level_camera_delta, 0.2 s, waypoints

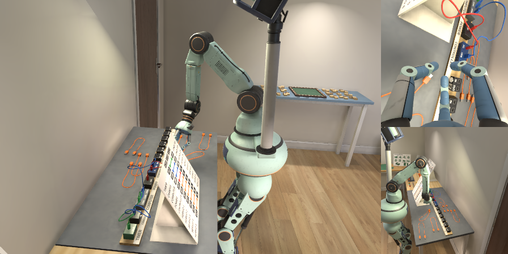R -44 729 1345, -30 76 -58, -95 -20 23, 29, tips 0 -22 147, 19 11 147, -20 12 147. Base. Camera 843, 2 41 91, 100 -4 0

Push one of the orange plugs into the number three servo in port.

R528534532495492510500t500500500i500500500m500499500
